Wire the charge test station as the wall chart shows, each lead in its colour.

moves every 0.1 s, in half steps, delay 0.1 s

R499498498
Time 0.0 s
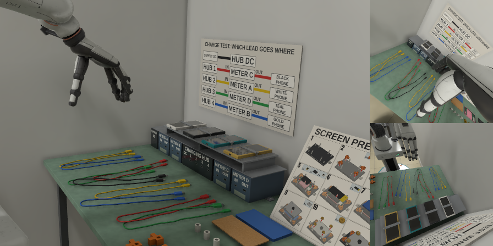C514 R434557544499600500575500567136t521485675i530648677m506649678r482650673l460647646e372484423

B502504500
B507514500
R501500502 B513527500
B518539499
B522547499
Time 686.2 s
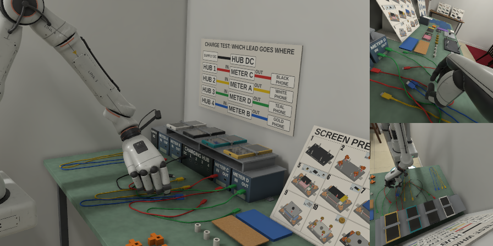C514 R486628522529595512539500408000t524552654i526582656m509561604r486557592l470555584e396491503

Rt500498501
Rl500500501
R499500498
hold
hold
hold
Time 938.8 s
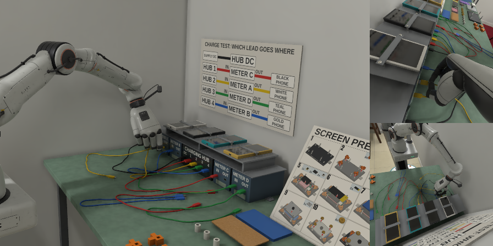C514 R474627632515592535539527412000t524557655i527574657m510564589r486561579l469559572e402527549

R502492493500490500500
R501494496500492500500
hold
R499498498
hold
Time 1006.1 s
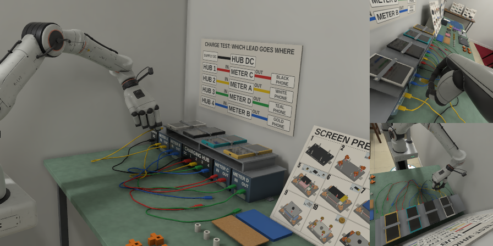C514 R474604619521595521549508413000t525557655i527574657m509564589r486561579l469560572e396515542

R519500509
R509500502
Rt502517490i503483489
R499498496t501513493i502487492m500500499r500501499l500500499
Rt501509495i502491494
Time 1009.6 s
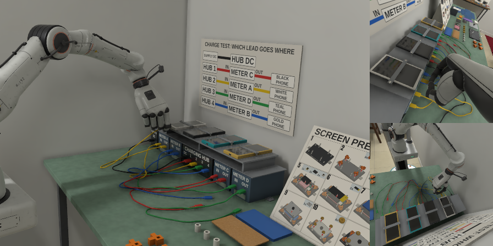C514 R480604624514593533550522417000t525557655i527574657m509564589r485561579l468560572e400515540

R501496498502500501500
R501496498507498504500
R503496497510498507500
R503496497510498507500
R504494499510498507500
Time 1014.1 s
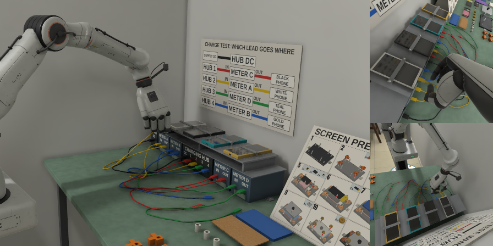C514 R478601622504588547547540421005t524547655i525586657m509561605r486557594l470556584e400507532

R483466426495518497500
R489490403490528494500
R492504396488532495500
R490508397488532495500
R487518402486534496500
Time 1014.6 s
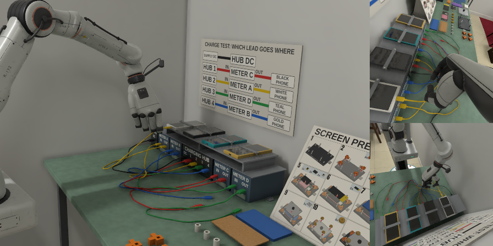C514 R476598600516590540531534411005t524547655i525586657m509562605r486557594l470556584e395499523

R486524406485534498500
R486528404485534498500
R485526400485534498500
R483524401485532500500
R483526401485532500500
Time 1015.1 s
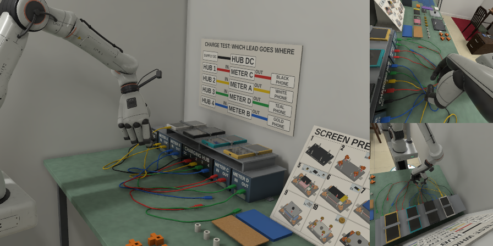C514 R472605571529594520500521402005t524547655i525586657m509562605r486557594l470556584e392494516

R484526399485532500500
R485524400486532502500
R485524400486532502500
R485526400487534504500
R487528402487534504500
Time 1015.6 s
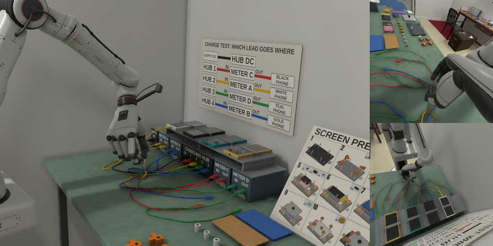C514 R469612545532595502474511404005t524547655i525586657m509562605r486557594l470556584e394493512

R488532406487532504500
R488542420488524503500
R490554434490518503500
R493556452494514502500
R495548466496510501500
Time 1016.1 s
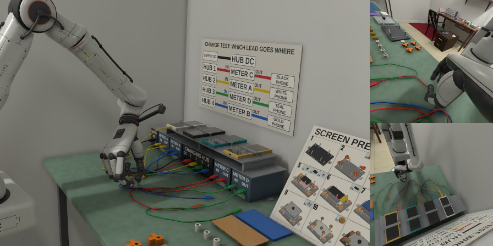C514 R466624523528595487452502412005t524547655i525586657m509562605r486557594l470556584e400495511

R497526482
hold
hold
R498498499
R501500498
R511510495
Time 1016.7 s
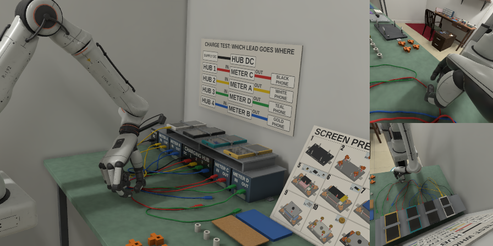C514 R466629520527595485450500414005t524547655i525586657m509562605r486557594l470556584e404498513

R522522490
R520526490
R513522494500500500500
R503518497
R501514498500500500500
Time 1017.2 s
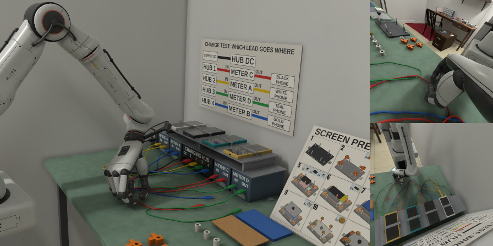C514 R470635518526595484450500414005t524547655i525586657m509562605r486557594l470556584e408501514

hold
hold
R498500499t500502500i500497500
Rt500504500i500495500
hold
Rt500503500i501495500
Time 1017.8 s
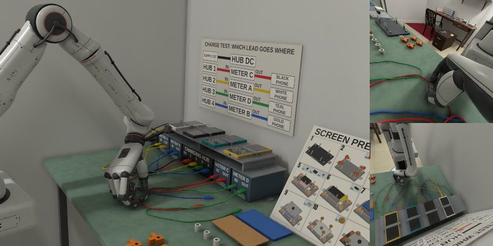C514 R470636518526595484449500414001t524550654i525583657m509562605r486557594l470556584e409502515

Rt500503500i501495500
Ri501495500
Rt500503500i500495500
R499500498t500503500i500496500
Rt500504501i500496500
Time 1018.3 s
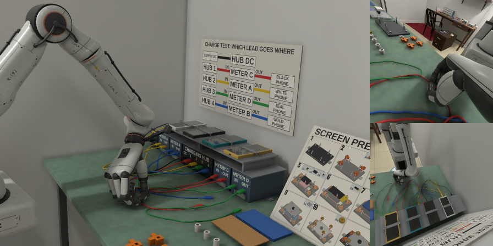C514 R470636518526595484450500414000t525554654i526576657m509562605r486557594l470556584e409502515

Rt500504500i501495499
Rt500504500i501495499
Rt500501499
Rt501507497i501493496m500500498r500500498l500500499
Rt502514492i503486491m500499495r500500496l501500496
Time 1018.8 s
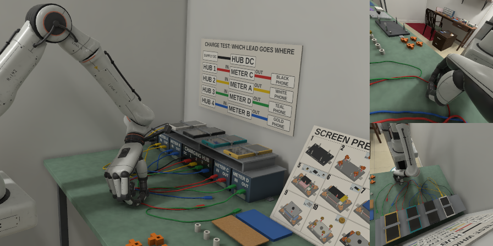C514 R470636518526595484449500414000t525556655i527574658m509562605r486557594l470556584e409502515

Rt503519489i504482487r500500496
Ri504482488m500500495r500500496l501501496
R498500499m500500495r500500496l501501496
R493490504r500501496
R484480509m500500496r500501496l500501497
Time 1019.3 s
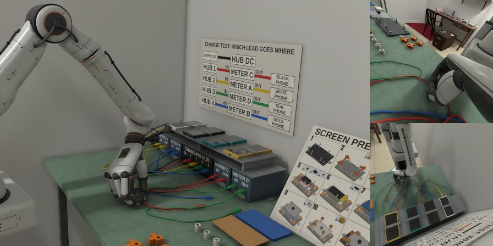C514 R469635519526595484449500414000t525557654i527574657m509561597r486557586l470557578e409502515

R470478519t502517491i503484490m500500496r500501496l500501497
R458484528t501513494i502488493m500500496r499501496l500501497
R451486534t501509496i502492495m500500496r499501496l500501497
R450490537t501510495i502490494m500501496l500501497
R451492539500496500500t502512494i503488493r500502498l500501498
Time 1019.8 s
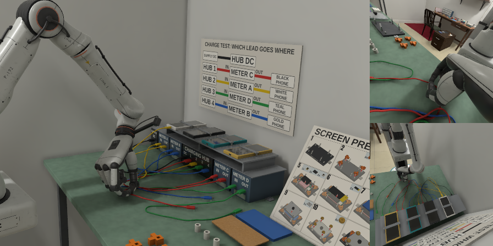C514 R460631526527595484450500414000t525556655i527574658m509561591r486558581l469558573e403499516

R453494540501494502500t501514493i502486492m500502498
R454496542501494502500t501516492i502485490r500502499
R456500543501492502500t500517490i499484489r499502499
R458502543502492501500t499516491i498486490
R458504543502492501500t501517490i501483489
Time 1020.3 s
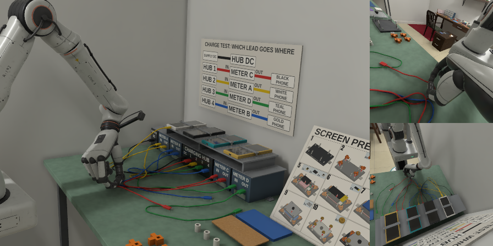C514 R446631539528595486456499410000t525557655i528574657m509564589r485561579l469559572e395498521

R457506545501490502500t502519489i503482487
R457508545500488500500t501515492i501485491
R460510542502488499500t501512494i501488493m500501499r500501499
R463512539502488501500t501510495i502490494
R468512534502490501500
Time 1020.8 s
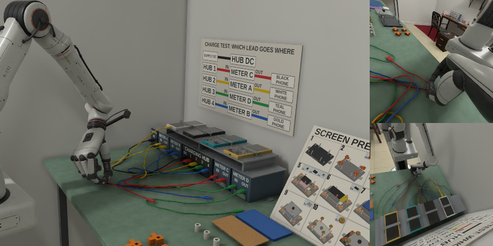C514 R435633551529595488464499407000t524557655i526574658m509564588r485561579l469559572e391499526

R474508526502494501500t501510495m500500501
R485502514501496502500t501511494
R493500504501498502500t501513493i502488492
Rt501514492i502486491
Rt501516491i502484489
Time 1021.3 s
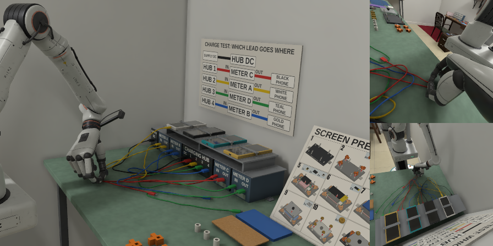C514 R431635556529595490469499405000t526557655i529574658m509564589r486562579l469559572e388501530

Rt501518490i501483488
Rt502520489i503481487
hold
R499498496
R504498486
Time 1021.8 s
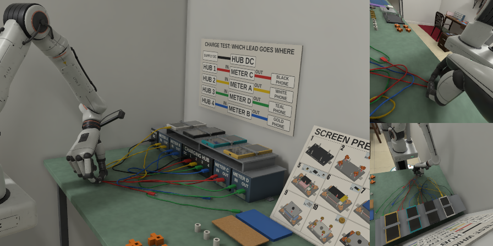C514 R431635556529595490469500405000t525557655i527574658m509564589r486562579l469559572e388501530

R515498473500502500500
R525498462
R529498456502504499500t502517491i503484489
R528498459t502512493i503488492m500500499l500501499
R524500466t501510495i502490494
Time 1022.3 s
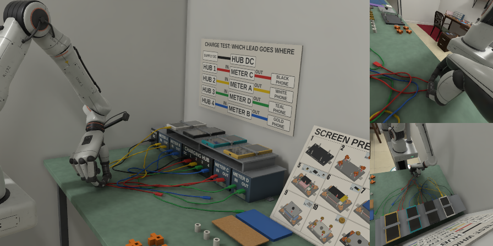C514 R437635548529595490466500406000t525557655i527574658m509564589r486562579l469559572e390499526

R513500480499502498500t499508495i499492494m500499501r500499501l500500501
R504498493t496500497i494501497m500499508r500499502l501499504
Rt499493499i497509499m500496512r500497512l502496510
Rt499491500i497511500m500499510r500497513l502496511
Rt500492501i498511501
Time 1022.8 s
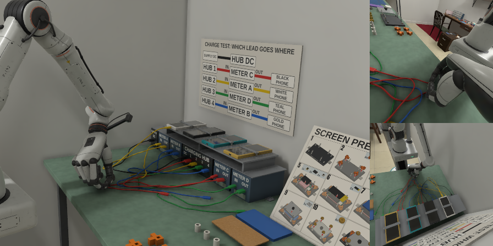C514 R439635545529595490466501406000t525553654i527579656m509561598r486559586l469557578e392498524

Ri499505500m500500503r500499504
Rt500499500i500501500m499500503r500499502l500500502
Rm499500503
R499490498m500500503
R499476498
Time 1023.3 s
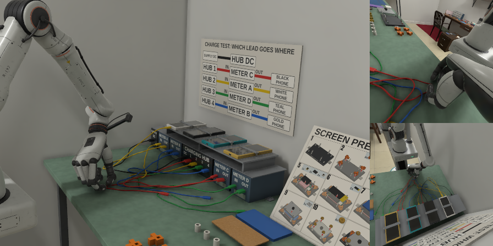C514 R439634545529595490466500406005t524548654i525586657m509562604r486557594l470555585e392498524

R499466498
R501464498
R501474498
hold
R499498498
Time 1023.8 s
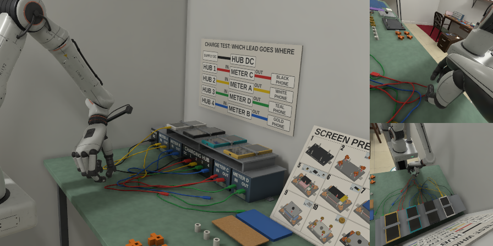C514 R439627545529595490466501406005t524548654i525586657m509561605r486557594l470555585e389495520

hold
Rt500501500i500499500
R518486497500494500500
R543468498502484499500t501506498i501494497m500501498r500501498l501500498
R568468498504476499500t500502500i500497500m500501501r500501500l501500500
R584480497502474499500t500504498i500496498m500500499r500500499l500500499
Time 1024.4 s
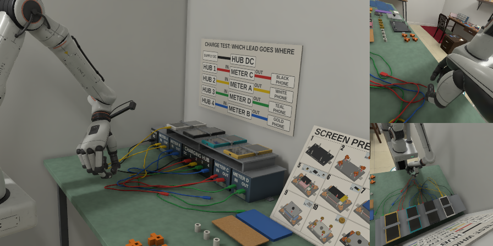C514 R446623545530595493473502404000t525551654i526583655m509562604r486557593l470555584e389494518

R593490497502474499500t499497501i499501501m500500501
R595496496504472499500t500500501i500498500r500499500
R595498498503472497500t500498501i500502501m499500501r500500501l501500501
R593500499503474497500t500500501i500501501
R595500498503474497500
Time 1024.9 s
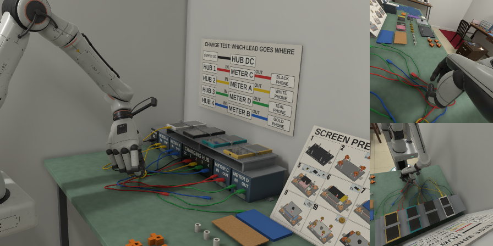C514 R474622545529595505501505400001t524550654i526583656m509562605r486557594l470555584e396495515

R595498496503474497500
R593498499503472497500
R595498498504472499500
R595498498504474499500
R593498499503474497500
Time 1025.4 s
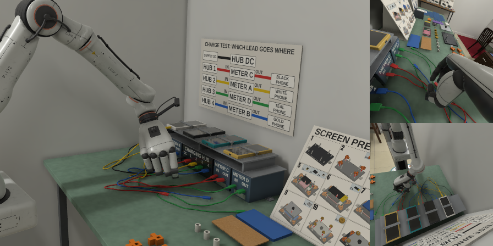C514 R498622546527595514524508403001t524550655i526583657m509562605r486557594l470555585e403498513

R587500499503476497500
R578498497504478499500
R568496498504480499500
R558494498501484498500
R535494500501492498500
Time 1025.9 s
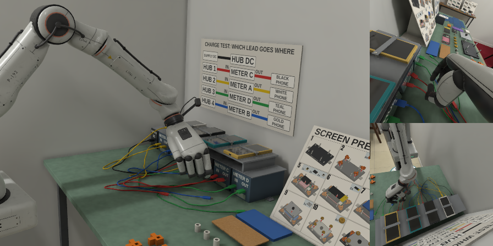C514 R521621546522595522545510411001t524550655i526583657m509562605r486557594l470555585e414503511

R513498501
hold
R498498499501500498500
R498498499
hold
